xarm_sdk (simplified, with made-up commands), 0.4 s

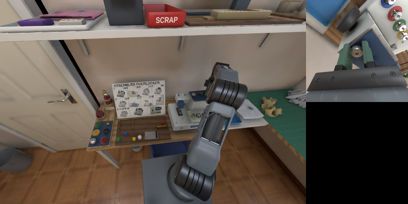R 514 -322 251, -1 -1 -100, -85 53 0, 25. Base. Camera 19 155 749, 68 -10 -73, -14 -99 0
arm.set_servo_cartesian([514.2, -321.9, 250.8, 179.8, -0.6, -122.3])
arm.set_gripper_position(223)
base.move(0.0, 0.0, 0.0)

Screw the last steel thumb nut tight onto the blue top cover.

arm.set_servo_cartesian([515.1, -322.1, 249.7, 180.5, -0.3, -176.8])
arm.set_gripper_position(0)
